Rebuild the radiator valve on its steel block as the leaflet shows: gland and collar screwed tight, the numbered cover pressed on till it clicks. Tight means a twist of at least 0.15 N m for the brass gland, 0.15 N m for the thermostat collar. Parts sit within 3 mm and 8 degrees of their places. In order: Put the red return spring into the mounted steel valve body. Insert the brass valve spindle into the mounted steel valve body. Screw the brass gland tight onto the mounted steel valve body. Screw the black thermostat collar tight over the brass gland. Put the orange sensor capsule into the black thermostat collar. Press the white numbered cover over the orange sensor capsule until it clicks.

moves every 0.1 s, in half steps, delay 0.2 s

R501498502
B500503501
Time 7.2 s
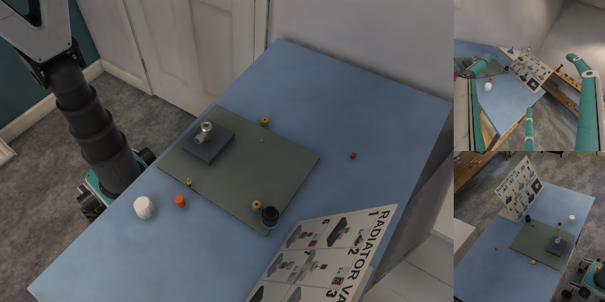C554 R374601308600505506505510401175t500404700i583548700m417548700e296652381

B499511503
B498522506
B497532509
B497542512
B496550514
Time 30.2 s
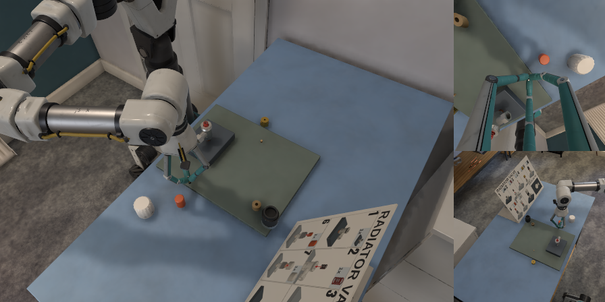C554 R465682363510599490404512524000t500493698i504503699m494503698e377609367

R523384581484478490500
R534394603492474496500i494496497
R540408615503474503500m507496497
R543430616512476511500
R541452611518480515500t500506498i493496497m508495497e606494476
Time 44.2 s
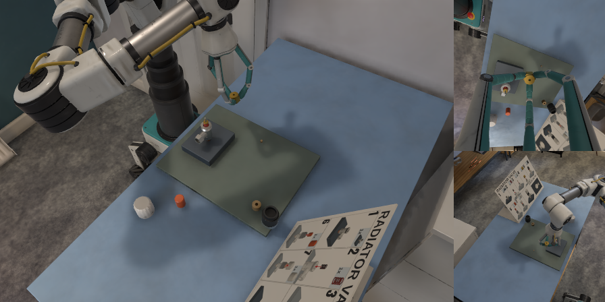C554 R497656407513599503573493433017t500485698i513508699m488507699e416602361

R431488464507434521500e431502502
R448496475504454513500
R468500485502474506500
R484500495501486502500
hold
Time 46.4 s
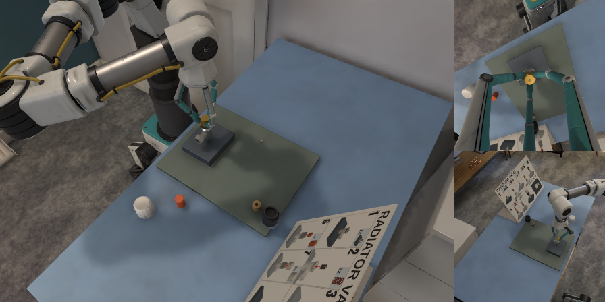C554 R478666398489599507599511494017t500485698i513508699m488508699e398606361

R499500503500526500500
R499500503500556500500
R499500503500590500500t500522492i465482483m534480482
R499500503500616500500e490494501
R499500503500632500500
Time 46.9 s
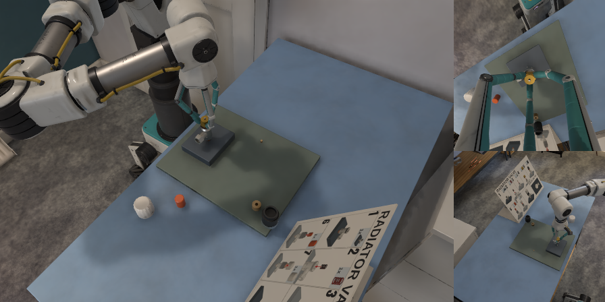C554 R479667398491599508598511482017t500485698i514508699m488508699e398607361

R499498503500640500500
R499498504500644500500
R499498504500644500500
R499500504500644500500
R499500504500644500500e492496501
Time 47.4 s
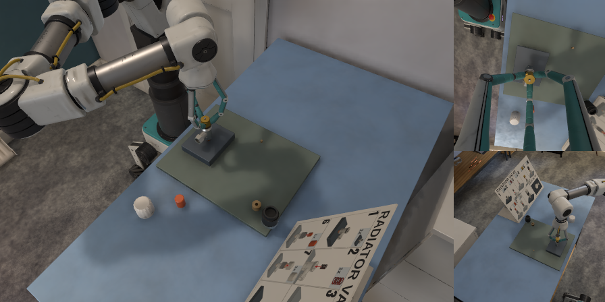C554 R479667397501599512548511413017t500485698i514508699m488508699e398606361

R499500504500642500500i464483483
R499498504500642500500
R501498504500644500500
R501498504500644500500
R501500504499644498500e492500501
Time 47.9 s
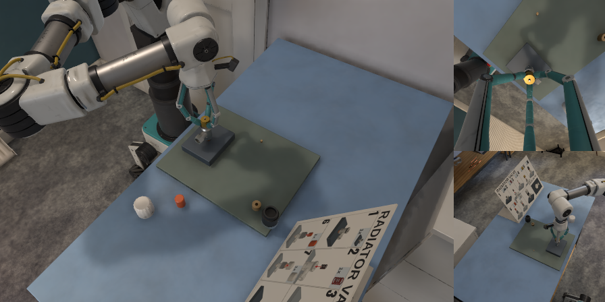C554 R478667396511599506453511413017t500485698i514508699m488508699e398606361

R501500502499644498500
R501500502499644498500
R501500502500642500500e492498501
R501498502500642500500
R501498502500644500500
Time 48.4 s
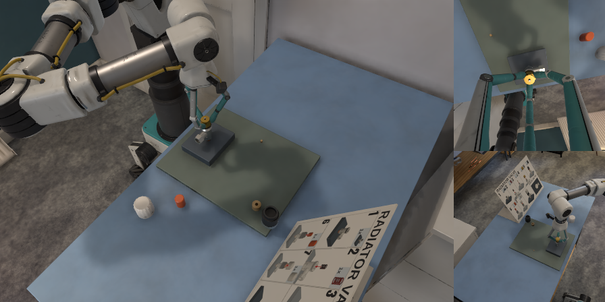C554 R477667396511599494401511494017t500485698i513508699m488508699e399606361

R501498502500644500500
R501498502499644498500e492496503
R501498502499644498500
R499498503500644500500
R498498501500644500500
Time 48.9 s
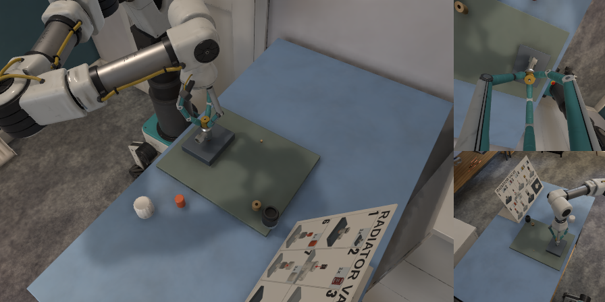C554 R476667397501599488442511580017t500485698i513509699m488508699e399605361

R498498501500642500500e492494503
R499498503498642501500
R499498503498640501500
R499500503500622500500
R499500503500596500500
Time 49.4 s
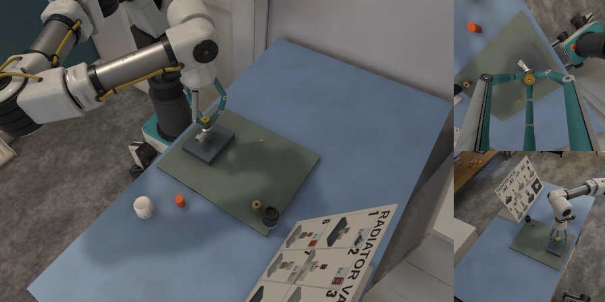C554 R477667399490599492536511592017t500485698i513509699m488508699e398604361

R499498503500560500500
hold
R499498503500512500500
hold
hold
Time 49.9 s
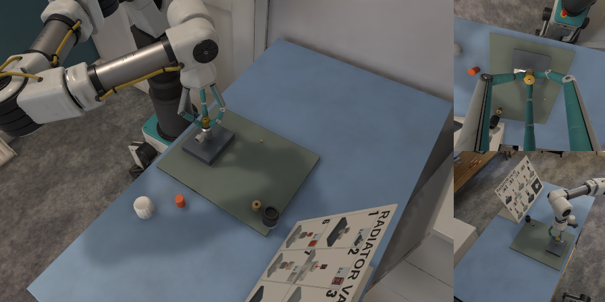C554 R478667399487599499583511554017t500485698i513509699m488508699e398605361

hold
R499498503500498500500t500511497i481490493m518489493
R499498503498492501500t500501500i500500501m500500501
R499500503498474501500t500499500i501500500m499500500
R499500503498452501500t500499500i501501500m499501500
R501500502500418500500t500498499i501500499m499501499
